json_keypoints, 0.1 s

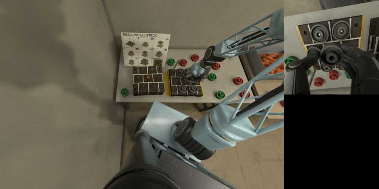R 523 41 153, 0 0 -100, -27 96 0, 68, tips 0 -46 176, 30 34 177, 0 46 178, -30 35 178. Base. Camera -12 228 869, 29 15 -95, 45 -89 0
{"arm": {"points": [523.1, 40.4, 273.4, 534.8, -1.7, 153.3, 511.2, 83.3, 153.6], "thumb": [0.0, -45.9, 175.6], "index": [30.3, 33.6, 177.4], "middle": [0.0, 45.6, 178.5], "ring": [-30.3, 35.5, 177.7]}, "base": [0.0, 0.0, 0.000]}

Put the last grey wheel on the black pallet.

{"arm": {"points": [512.5, 89.9, 274.2, 525.2, 57.0, 153.7, 498.7, 125.3, 154.6], "thumb": [0.0, -23.6, 171.1], "index": [30.3, 26.1, 176.1], "middle": [0.0, 25.8, 175.2], "ring": [-30.3, 25.4, 175.7]}, "base": [-0.1, 0.0, 0.000]}
